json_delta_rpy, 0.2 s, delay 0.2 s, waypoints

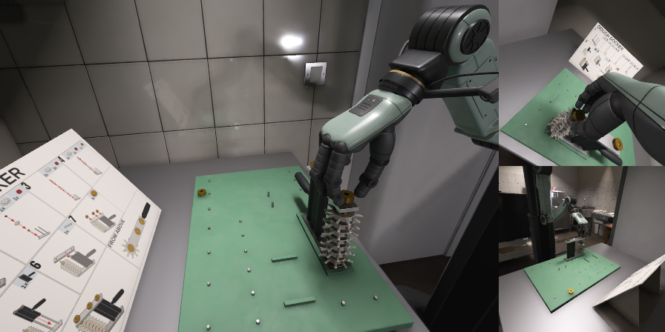R 469 145 193, 0 -1 -100, 98 18 0, 27, tips 19 33 148, 31 79 150, 9 79 150, -13 48 77. Base. Camera 631 481 422, 2 -89 -46, -100 0 -4

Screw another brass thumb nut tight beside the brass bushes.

{"arm": {"position": {"x": 0.3, "y": -0.6, "z": 0.0}, "rotation": {"roll": 0.5, "pitch": -0.1, "yaw": 17.5}, "thumb": {"thumb_x": 0.1, "thumb_y": -0.2, "thumb_z": 0.0}, "index": {"index_x": 0.0, "index_y": 0.1, "index_z": 0.0}, "middle": {"middle_x": 0.0, "middle_y": 0.1, "middle_z": 0.0}, "ring": {"ring_x": 0.0, "ring_y": -0.2, "ring_z": 1.5}}, "base": {"forward": 0.1, "left": 0.0, "turn_left": 0.0}}
